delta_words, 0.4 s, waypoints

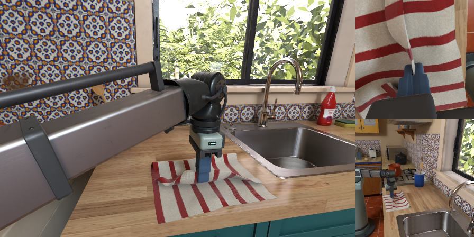R 66 252 384, 1 100 0, 19 0 -98, 2. Camera 292, 0 26 97, 100 -2 0

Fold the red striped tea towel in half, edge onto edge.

R right 1 down 8 near 27 ccw 5 open 1
